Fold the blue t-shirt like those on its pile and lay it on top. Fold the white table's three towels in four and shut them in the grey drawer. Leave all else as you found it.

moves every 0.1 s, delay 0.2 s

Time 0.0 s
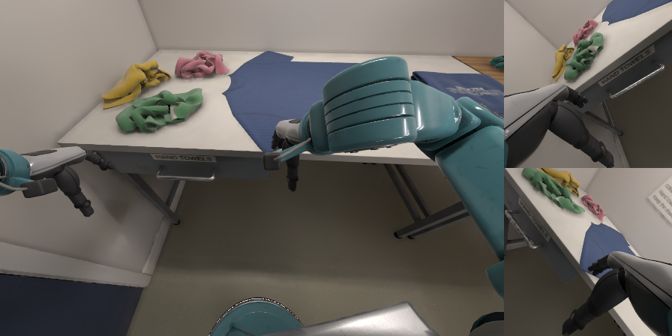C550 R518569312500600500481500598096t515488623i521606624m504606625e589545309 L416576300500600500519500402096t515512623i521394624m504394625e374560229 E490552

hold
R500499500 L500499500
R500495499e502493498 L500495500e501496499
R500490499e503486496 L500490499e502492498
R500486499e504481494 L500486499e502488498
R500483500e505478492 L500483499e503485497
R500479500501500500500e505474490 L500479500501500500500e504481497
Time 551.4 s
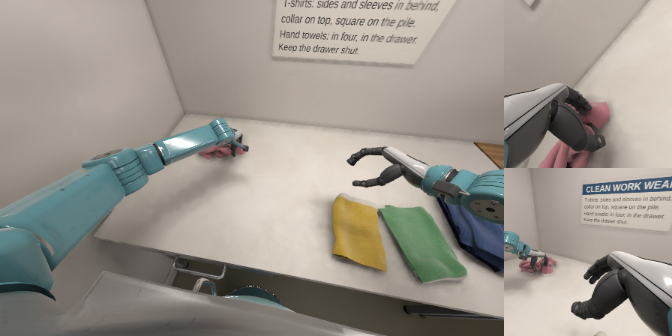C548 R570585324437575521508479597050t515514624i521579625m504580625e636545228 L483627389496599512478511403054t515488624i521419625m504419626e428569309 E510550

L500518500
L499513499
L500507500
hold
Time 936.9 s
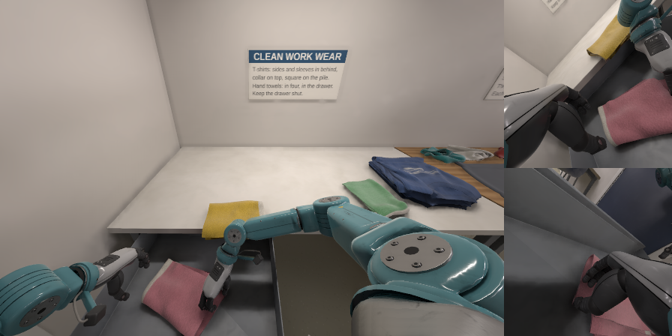C528 R474650313498600498437498422032t515523624i521570625m504571625e555580334 L422617310500600509490509401060t515491625i521416625m505416625e395561215 E455530

Re498498502 L500500500
Rm499500500
Ri500501500
Rt499500500
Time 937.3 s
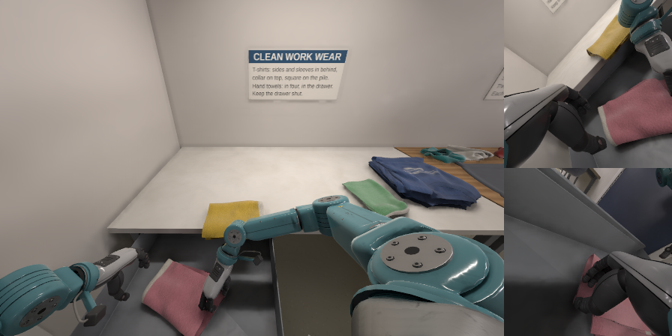C528 R474651313498600498437498422032t515523624i521570625m504570625e555580334 L422617310500600509490509401060t515491625i521416625m505416625e395561215 E455530

Rm500500501
Rt500505500i500496500m500496500
Rt500504500
Rt500504500m500495500
Rt500504500i500496500m500496500
Ri500496500m500496500
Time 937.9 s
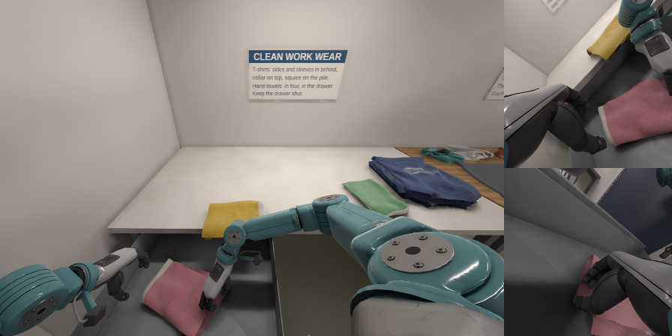C528 R474651313498600499437498422027t515526624i521567625m504567625e555580335 L422616310500600509490509401060t515491625i521416625m505416625e395561215 E455530

Rt500504500i500496500m500496500
Rt500504500i500496500m500496500
Rt500504500i500495500m500496500
Rt500504500i500495500m500496500
Rt500505500i500494500m500495500
Rt500505500i500494500
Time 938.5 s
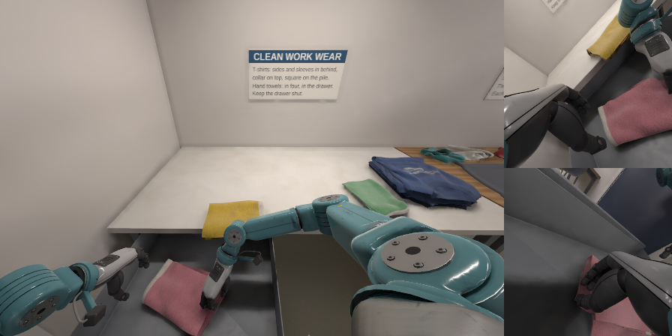C528 R474651313498600498437498422018t515529624i521562626m504562625e555580335 L422616310500600509490509401060t515491625i521416625m505416625e395561215 E455530

Rt500501500i500493500m500495500
Ri500492499m501495500
Ri500491499m501494500
Ri500490498m500494500
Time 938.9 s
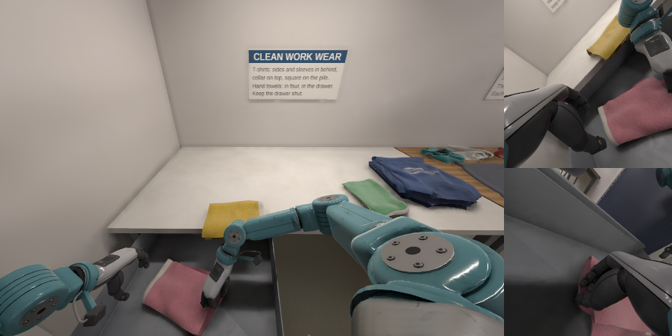C528 R474650313498600498437498422013t514531625i521558627m504559626e555580335 L422616310500600509490509401060t515491625i521416625m505416625e395561215 E455530

Rm500494500
Rm500496499
Rt502517495i498489496m500494497
Rt504532488i497482491m501490494
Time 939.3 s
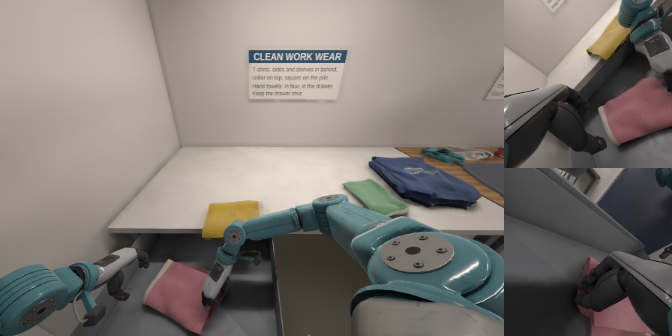C528 R474650313498600498437497422009t514529625i522551626m504554626e555580335 L422616310500600509490509401060t515491625i521416625m505416625e395561215 E455530

Rt506542481i497477487m501487492
Rt505534483
Rt506529485m500493497
Ri497479488
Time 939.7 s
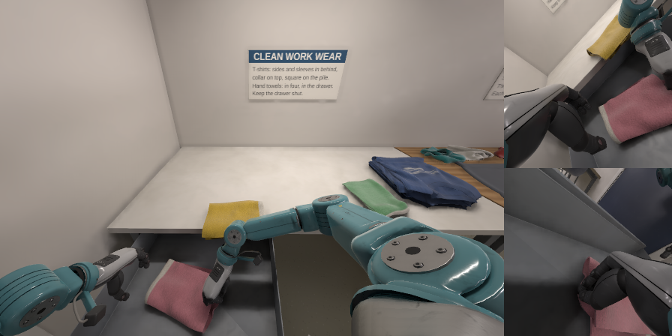C528 R474651313498600498437498422000t514538623i521544624m505548623e555580334 L422616310500600509490509401060t515491625i521416625m505416625e395561214 E455530

Rt507529485
Rm500492496
Rt507530484
hold
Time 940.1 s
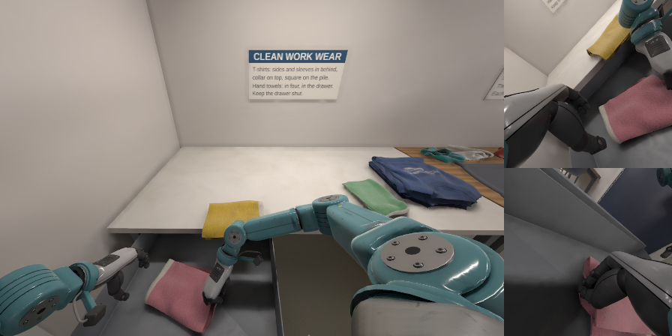C528 R474651313498600498437498422000t513541622i521545624m504546622e555580334 L422616310500600509490509401060t515491625i521416625m505416625e395561214 E455530

hold
R501500500
R500499500
R500496501
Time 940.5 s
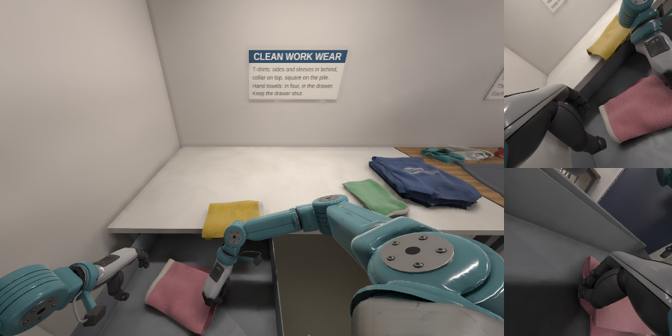C528 R474651313498600498437498422000t514541622i521545624m507546623e555580334 L422616310500600509490509401060t515491625i521416625m505416625e395561214 E455530

R499493501
R499492501
R498492501
R498492501
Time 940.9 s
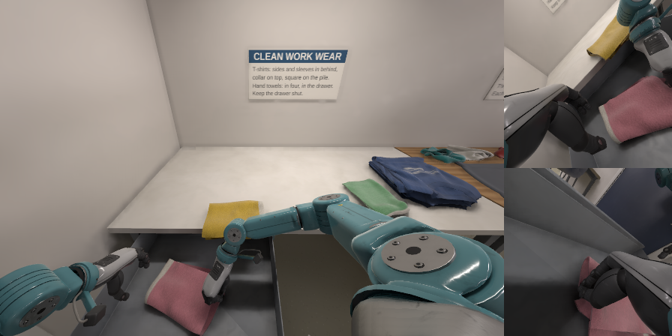C528 R474649313499600498437498422000t514541622i521545624m507546623e555579335 L422616310500600509490508401060t515491625i521416625m505416625e395561214 E455530

R499492501
R499494501
R499496500
hold
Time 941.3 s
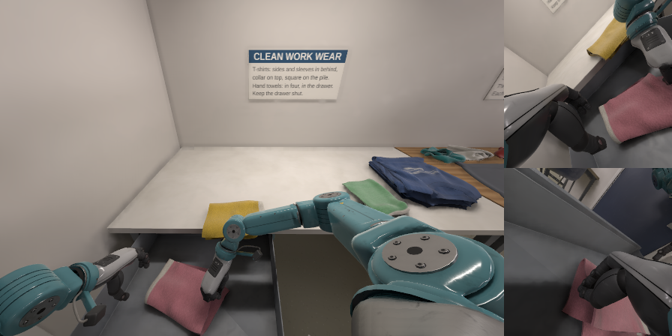C528 R474646314498600499437498422000t514541622i521545624m507546623e555578335 L422616310500600509490509401060t515491625i521416625m505416625e395561214 E455530

R500499500
hold
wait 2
R501500500t505527487i497482490m498494496 L503503501
R503500500t503510496i499499498m498505500 L506506502499501500500
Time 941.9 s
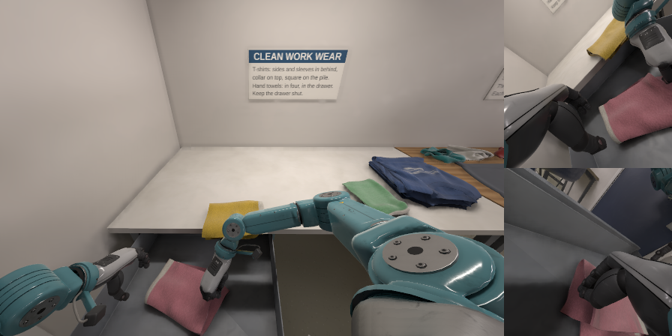C528 R474645314498600498437498422000t514541622i521545624m507546623e555578336 L422616310500600509490508401060t515491625i521416625m505416625e395561214 E455530

R505500500500501500500t501488501i501519502m498520502 L509510504e505502508
R506500500500502500500t501480502i502524501m499524503 L512513505499500500500e506503510
R506500500500502500500i501521501m499519502 L513514505498500500500e507506510
R505500500500502500500i499514500m499511500 L513513505e508507510
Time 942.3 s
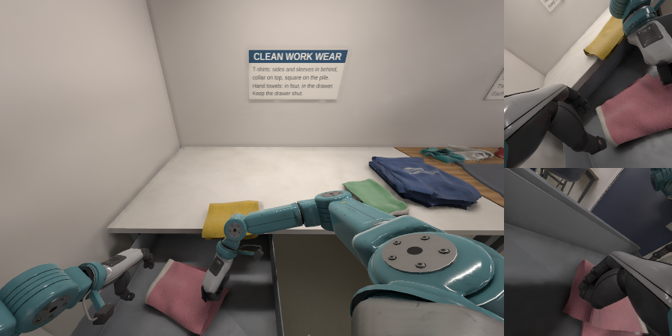C528 R475645314498600498437498423000t514541622i521550625m505552623e556577336 L424619311500600508489508401060t515491625i521416625m505416625e397561216 E455530

R504500501500502500500m499504500 L511513505499501500500
R505499501500502500500i499502500 L511513505499501500500
R505499500500502500500 L511512505498501500500
R504499500500503500500 L511511505
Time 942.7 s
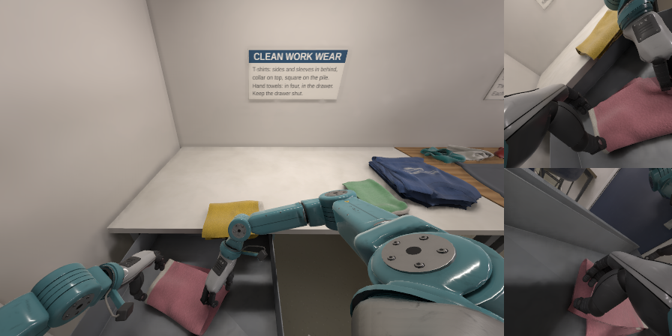C528 R477645314498600498434498425036t515522624i521572625m504572625e559576336 L430625314501600505489505401060t515491625i521416625m505416625e400564221 E455530

R503499501499507501500 L510511504499500500500
R503497501499512501500 L509511504499500501500
R504495500499514502500 L509510505499501501500
R504494501499515502500 L510509505499501500500
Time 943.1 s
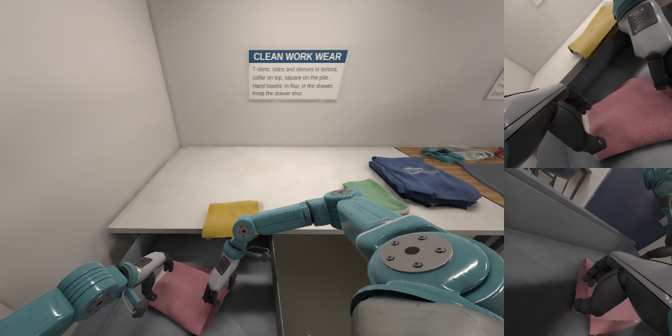C528 R479644314498600498428497431036t515521624i521572625m504572625e562575335 L435630316501600503488503401060t515491625i521416625m505416625e403567224 E455530

R504493500499516502500 L510509505499501500500
R503492500499516502500 L509509505
R503493500499515502500 L508509505499501500500
R502493501499515502500 L507509504499501500500
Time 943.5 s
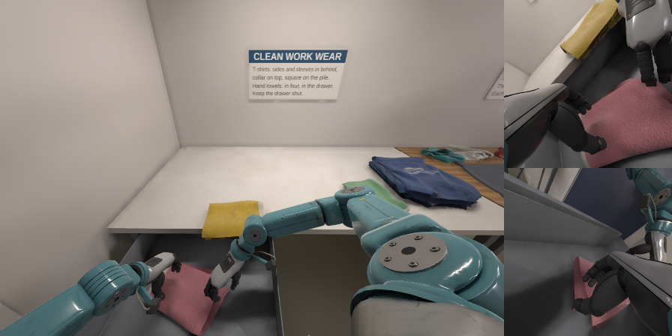C528 R480641314495600498414494449036t515521624i521572625m504572625e569573335 L439634318500600501487501401060t515491625i521416625m505416625e407569228 E455530

R502494500498516503500 L506509503
R502495500498516503500 L504509502500501500500
R501496500499515502500 L503509501
R500497500500515503500 L501510501
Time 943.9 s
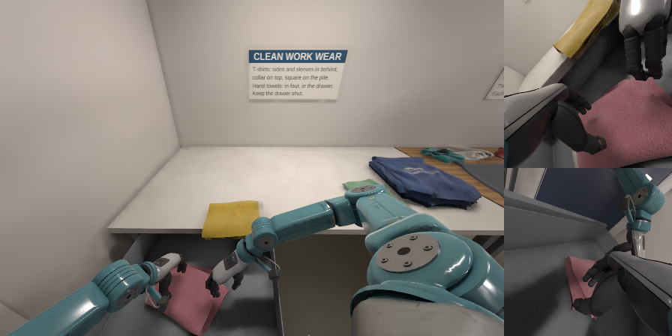C528 R481638314490600497405490470036t515521624i521572625m504572625e575571333 L441638319500600500486500401060t515491625i521416625m505416625e410571230 E455530

R500498499500516503500 L501510501
R500499499500516503500 L501510501
R499499500500515504500 L501510501
R499499500500515504500 L501510501
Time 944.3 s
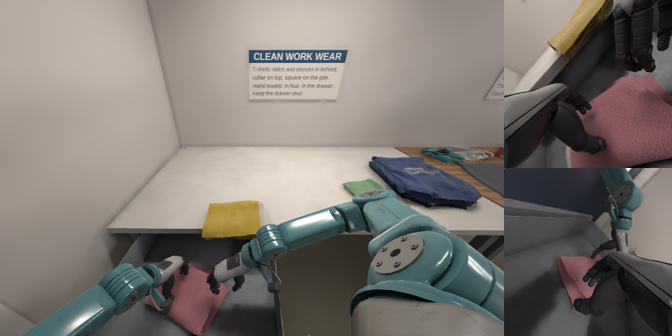C528 R481637314486599499401486492036t515521624i521572625m504572625e579572330 L442642320500600500485500401060t515491625i521416625m505416625e412573231 E455530

R499499499500516503500 L501510500
R499499499500515503500 L500510500
R498500500501512503500 L500508500
R498500500501509502500e500509494 L500506500
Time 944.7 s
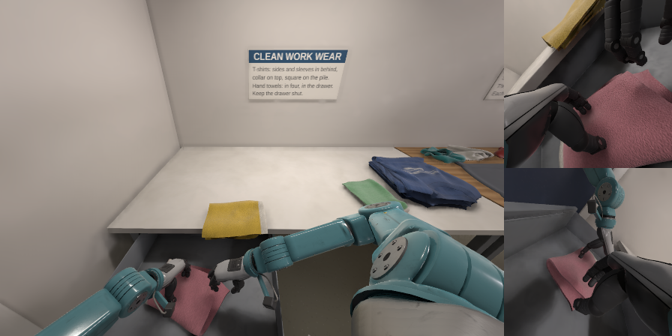C528 R480637314482598502403481515036t515521624i521572625m504572625e582578325 L442646320500600500485500401060t515491625i521416625m505416625e414575232 E455530

R499500500500505501500 L500505500499500500500i500499500m499499500
hold
hold
L499503497500499500500m500498501
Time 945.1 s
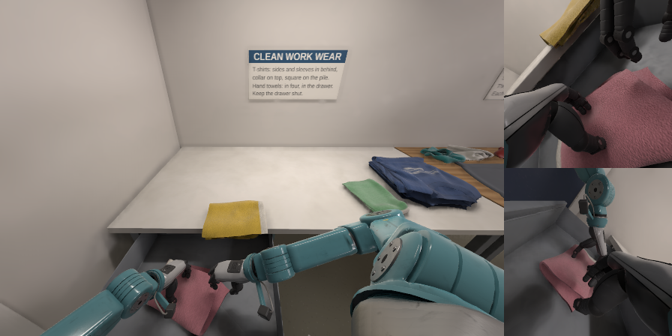C528 R480636315479598505406479525036t515521624i521572625m504572625e583581322 L442648320500600500485500401060t515491625i521417625m504417625e415576232 E455530

L499503496500498500500t501499500
L499504493499497500500i501499500
L499504491499496500500e495500495
L499504490499496500500
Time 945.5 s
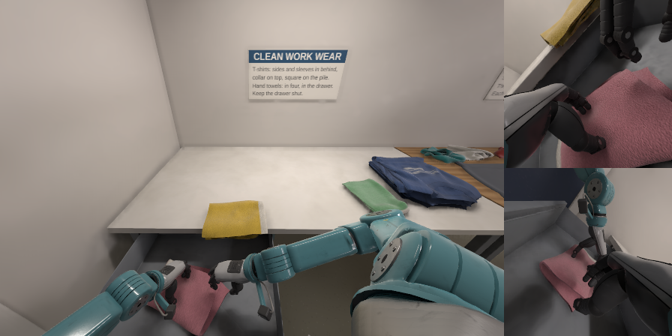C528 R480636314479598505406479525036t515521624i521572625m504572625e583581322 L442648320500600501486501401060t515490624i521415625m504415625e414577231 E455530

L499503490499496500500t501502500
L498504490499495500500m499500500
L498504491499495500500i500502500
L499503492t500503500m499501500
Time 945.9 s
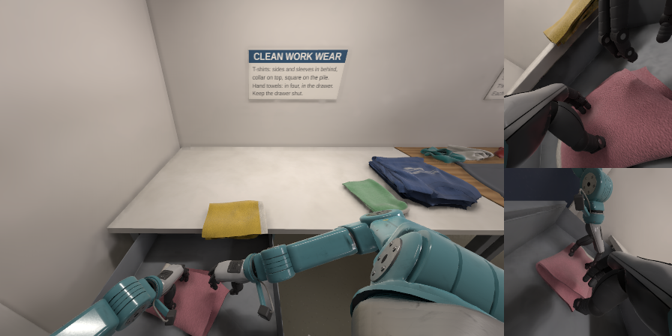C528 R480636314479598505406479525036t515521624i521572625m504572625e583581322 L442648316500600501492501400060t515489624i521414625m504415626e412577229 E455530

L499503493499498501500
L499504495499498500500i500502500
Li500502500
L499503499
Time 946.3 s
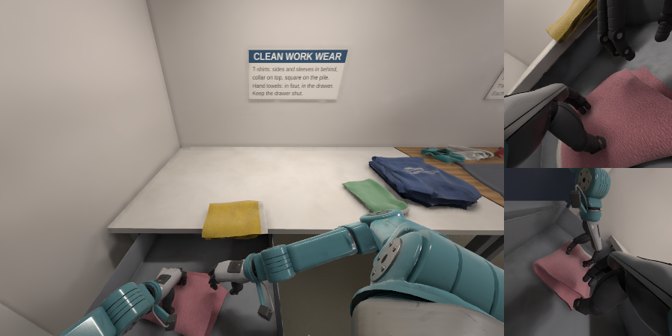C528 R480636314479598505406479525036t515521624i521572625m504572625e583581322 L442648314500600501496501400060t515490624i521415625m504415625e411578226 E455530

Li500503501m500501500
Lt500503500
L499501498
L499497498498500501500i501502500
L499491499
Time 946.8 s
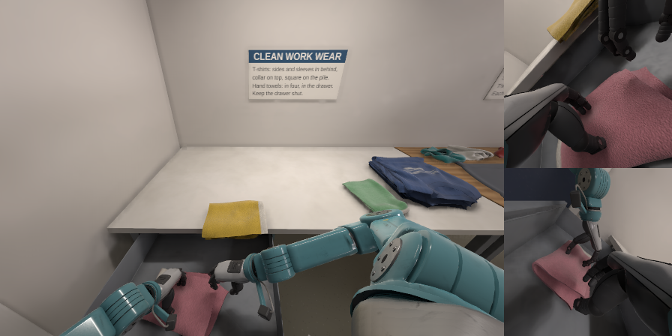C528 R480636314479598505406479525036t515521624i521572625m504572625e583581322 L442648314500600501497501400060t515491624i521416626m504416625e411578226 E455530

L499485501497501500500
L498482503497502500500t500499500i500500499
L497482504497503500500i499499500
L496484505498504500500t500498500i499498500
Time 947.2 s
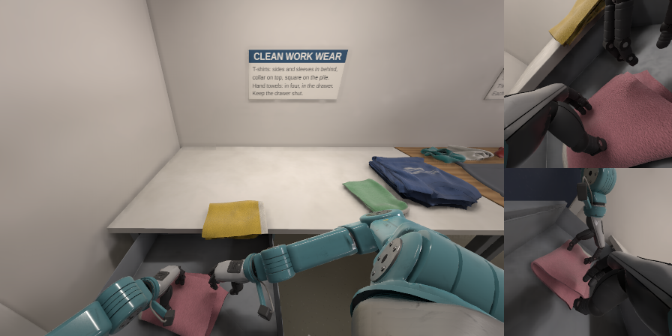C528 R480636314479598505405479525036t515521624i521572625m504572625e583581322 L441643313500600497496497400061t515493624i522418626m504416625e410576227 E455530

L495485509498505500500
L493487512498506500500
L491489516497506500500
L491491516498506500500
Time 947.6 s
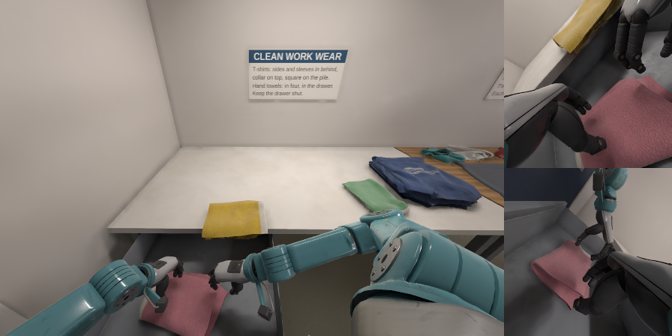C528 R480636314479598505405479525036t515521624i521572625m504572625e583581322 L440637316499600495490495401060t515491624i521416626m504416625e409571229 E455530

L493493514499504501500
L495497509499503501500
hold
L499500501500500500500
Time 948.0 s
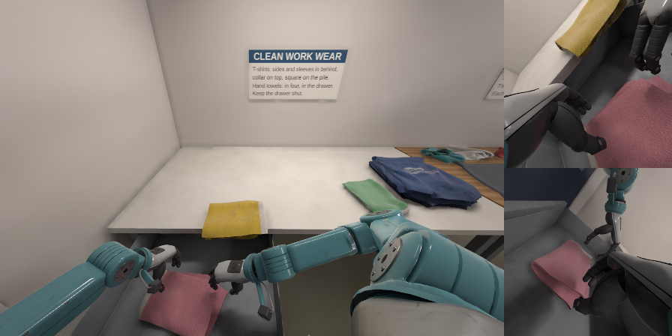C528 R480636314479598505405479525036t515521624i521572625m504572625e583581322 L436633322498600491482491402060t515491624i521416626m504416625e412567235 E455530

hold
hold
R496502500
R491505499
R487509498 L500500500
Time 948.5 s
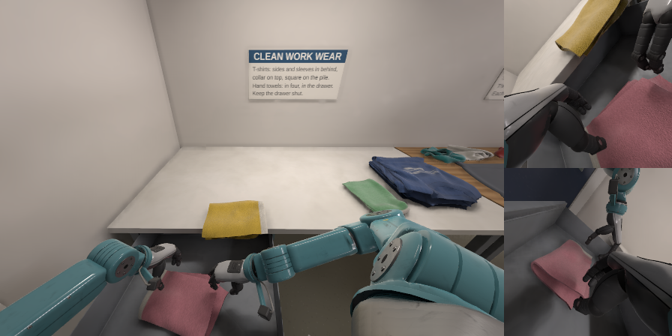C528 R480636314479598505405479525036t515521624i521572625m504572625e583581322 L436633323498600491481491402060t515491624i521416626m504416625e413567236 E455530

R485512498
R486514498
R489516499
R493517500
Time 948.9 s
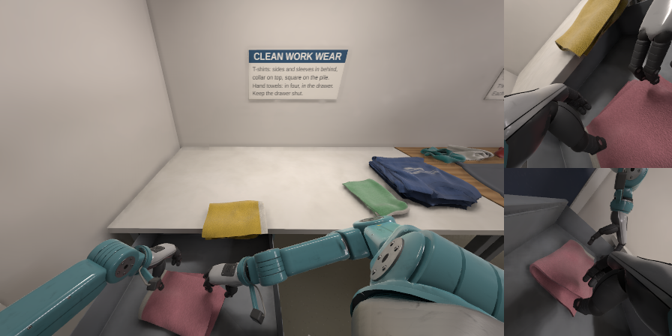C528 R475640314479598505405479525036t515521624i521572625m504572625e579587321 L436633323498600491482491402060t515491624i521416626m504416625e413567236 E455530

R496517500
R499515500
R500512500
R500507500
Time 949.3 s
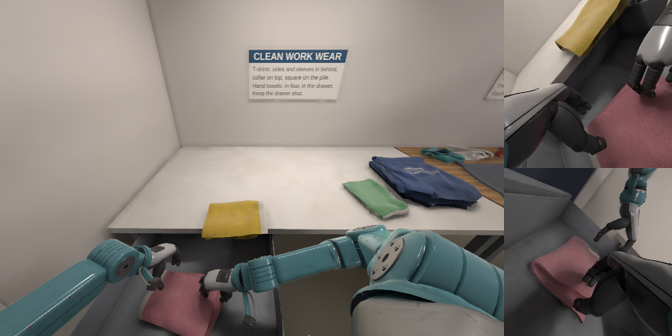C528 R472647313479598505405479525036t515521624i521572625m504572625e575592318 L436633323498600491481491402060t515491624i521416626m504416625e413567236 E455530

hold
Ri500501500m500501500
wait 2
Rt500504500i500495500m500496500
hold
Rm500496500
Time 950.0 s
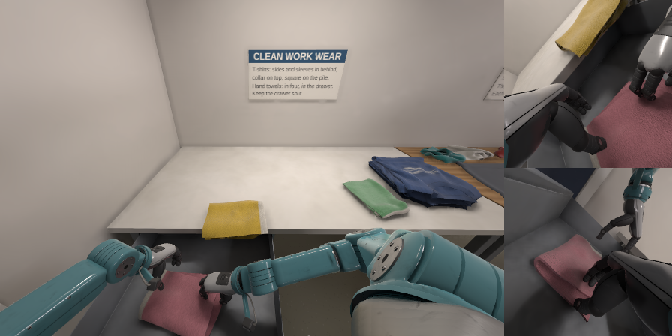C528 R471649313479598505406478525036t515522624i521572625m504572625e575593317 L436633323498600491481491402060t515491624i521416626m504416625e413567236 E455530

Rt500503500i500494500m500495500
Rt500503500
Ri500494500m500495500
Rt500504500i500493499m500495500
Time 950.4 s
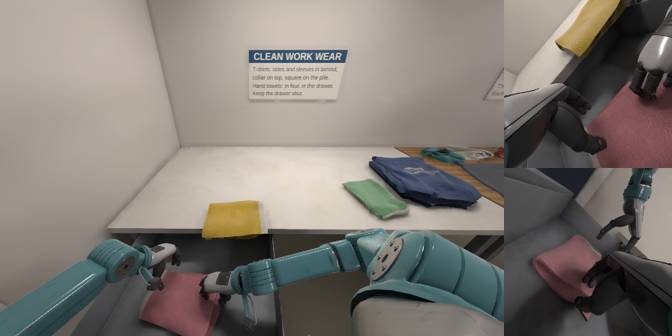C528 R471649314479598505406478525029t515525624i521569626m504570625e575593317 L436633323498600491481491402060t515491624i521416626m504416625e413567236 E455530

Rt500504500i500493499m500495500
Rt500504500i500493499m500495500
Rt500504500i500494500m500495500 L500500500
Rt500504500i500494500m500495500
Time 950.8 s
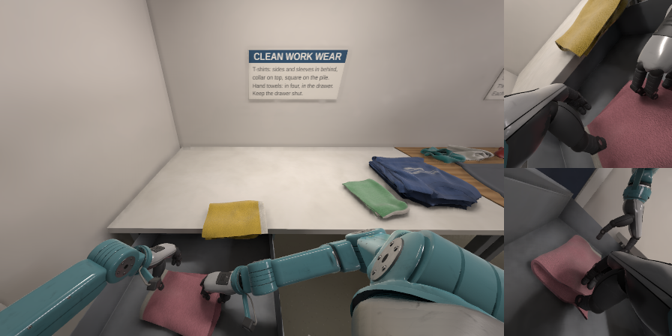C528 R471649314478598505406478525021t515528624i521563626m504565625e575593317 L436633323498600491481491402060t515491624i521416626m504416625e413567236 E455530

Rt500504500i500493500m500494500
Rt500504500i500492499m500494500
Rt500505500i500491499m500499500
Rt500506500i500496499m500500499
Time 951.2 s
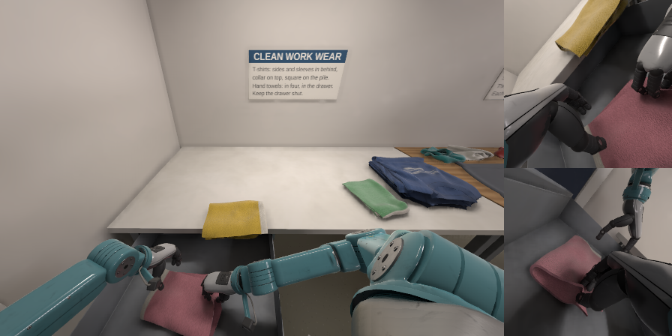C528 R471649314478597505406478525013t515532624i521559627m504561626e575593317 L436633323498600491481491402060t515491624i521416626m504416625e413567236 E455530

Rt500507500
Rt500508498i499491497m500496499
Rt502522492i498480493m500491497
Rt504534483i497472487m501486494
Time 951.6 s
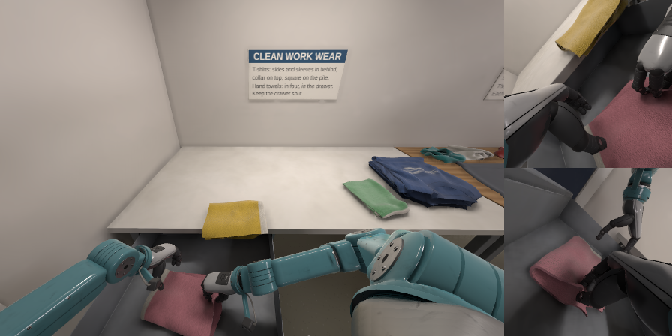C528 R471649314478597505406478525011t515533626i521557627m504561625e575593317 L436633323498600491482491402060t515491624i521416626m504416625e413567236 E455530

Rt505538480i498470485m501485493
Rt506533482m501491496
Rt506532483
hold
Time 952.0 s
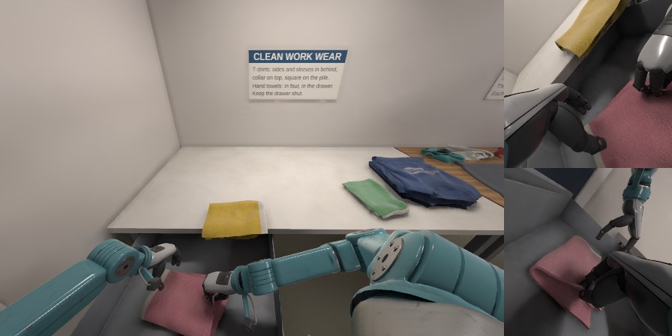C528 R471649314478597505406478525000t513540623i522555627m504555623e575593317 L436633323498600491481491402060t515491624i521416626m504416625e413567236 E455530

Rm500489495
Ri496471485
hold
R501502499
R500497499t507532483
R499491498
R497486498m501488494
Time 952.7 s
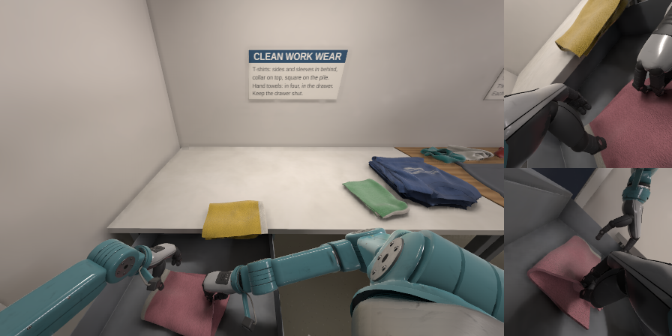C528 R471649314478597505406478525000t512540623i522552626m504556624e575593317 L436633323498600491481491402060t515491624i521416626m504416625e413567236 E455530

R496483499
R495483499501500502500
R495483498501500503500
R495483496501500504500
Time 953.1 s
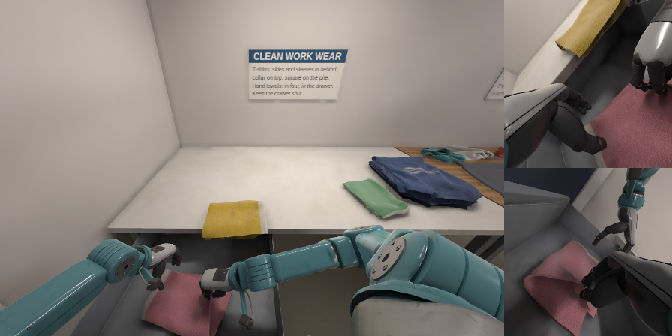C528 R470642313479598505406478525000t513540623i522551626m504554624e574592319 L436633323498600491481491402060t515491624i521416626m504416625e413567236 E455530

R494484496501500504500t507533483
R494485496501500505500
R494487497501500504500i496473486
R496491497501500503500m500491496
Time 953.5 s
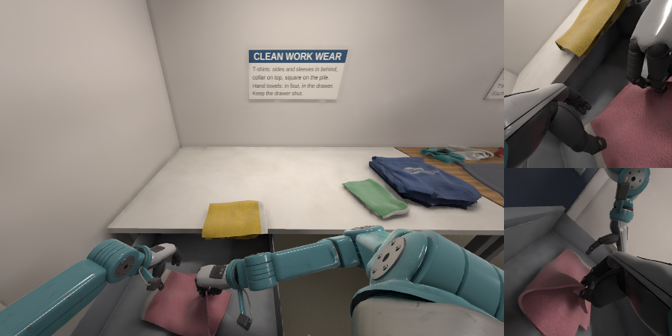C528 R467635311473596507407472524000t513541623i522551626m504552623e574592319 L436633323498600491481491402060t515491624i521416626m504416625e413567236 E455530

R497496498
R499499499t507533482i496472485
Rt508534482
Rm501495498
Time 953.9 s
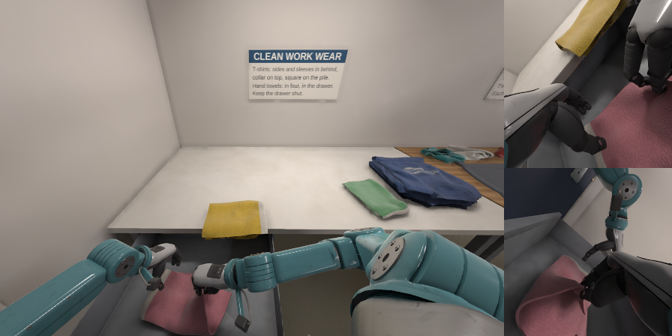C528 R465632310470595508408469524000t512540623i521551626m504550623e574592318 L436633323498600491482491402060t515491624i521416626m504416625e413567236 E455530

hold
hold
hold
R499499498500500502500 L502502502500502500500
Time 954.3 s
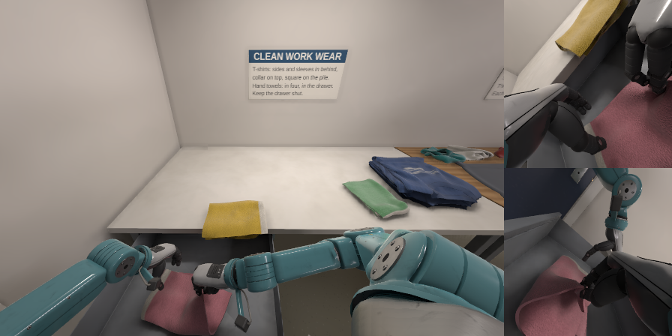C528 R465632311470595508408469524000t512541623i522551626m505547622e574592318 L436633323498600491481491402060t515491624i521416626m504416625e413567236 E455530

R498497495501500505500 L505503504500505500500
R496494493502500508500 L508505506500509500500
R495493492503500509500 L510507507500511500500
R494493491503500510500 L511508508500511500500
R494494491503500510500 L511507508500511500500
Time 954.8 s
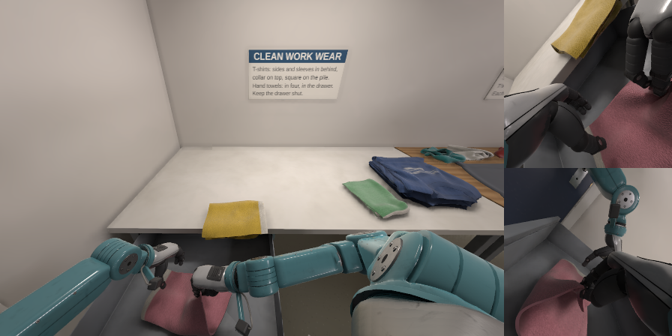C528 R464631309464593509410463524000t512541623i522551626m505547622e575594316 L438634324497600491474491404060t515491624i521416626m504416625e415568237 E455530

R495495493503500509500 L509506506500510500500
R496497495502500507500 L507505504500507500500
R498498497
L501500501500501500500
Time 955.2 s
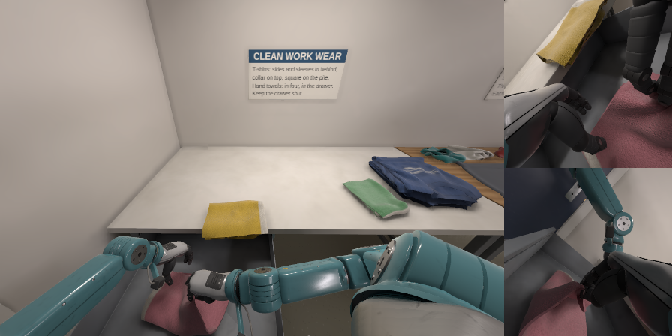C528 R461628305451586513416450522000t512541623i522551626m505547622e577598309 L442637327496600491459491409060t515491624i521416626m504416625e422570242 E455530

hold
hold
hold
Lt498513500i500493500m500506500
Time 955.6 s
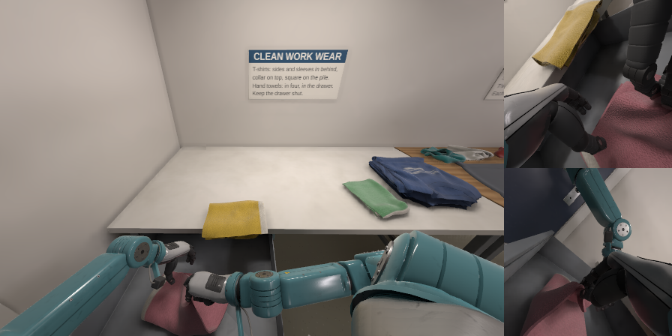C528 R461627305449585513418447522000t512541623i522551626m505547622e577599307 L443637328496600492457491410060t515491624i521416626m504416625e424570243 E455530

Lt497516500i501481498
Lt496522497i501481497
Lt497522494i501481496
Lt497521491i501486496
Li501490497
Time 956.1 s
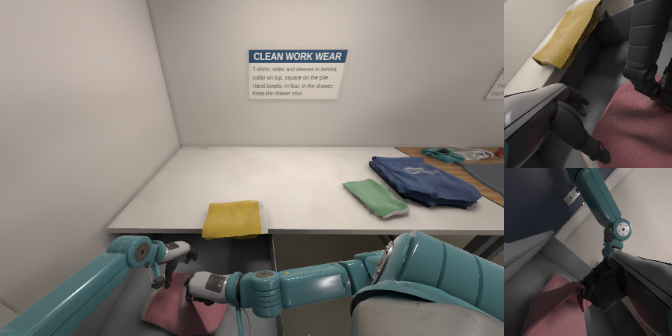C528 R461627305449585513418447522000t512541623i522551626m505547622e577599307 L443637328496600492457491410081t512507624i521401624m504421625e424570243 E455530

Li501492497
Li500493497
Li500494497
hold
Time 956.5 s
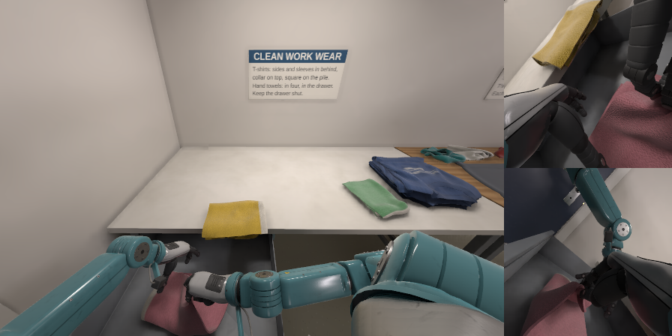C528 R461627305449585513418447522000t512541623i522551626m505547622e577599307 L443637328496600492457491410096t509527616i523385620m504422625e424570243 E455530

hold
L503503499500501500500
L506506498500503500500
L509508497500505500500
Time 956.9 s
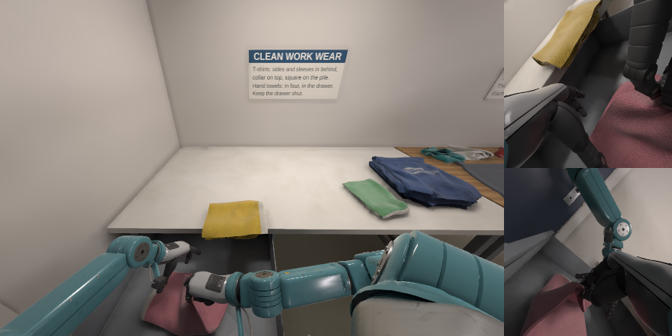C528 R461627305449585513418447522000t512541623i522551626m505547622e577599307 L443638328496600492457491410096t509528615i523380617m504422625e424570243 E455530

L510510495500506500500
L510510493500506500500e500503498
L507509492500506500500
L503508491500505500500
